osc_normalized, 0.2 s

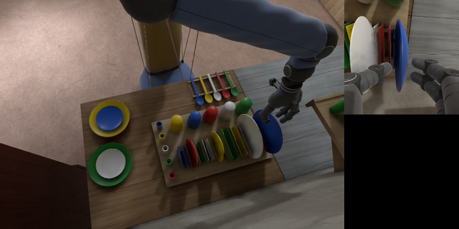R 848 179 212, 26 8 -96, 6 99 10, 36, tips 0 -30 176, 15 28 178, -15 28 178. Base. Camera 983 -315 927, -37 14 -92, 33 94 1

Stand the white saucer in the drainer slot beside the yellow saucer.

[0.000, -0.005, 0.006, 0.000, 0.000, 0.000, 0.51, 0.000, 0.000, 0.000, 0.000, 0.000, 0.000, 0.000, 0.000, 0.000, 0.000, 0.000, 0.000]
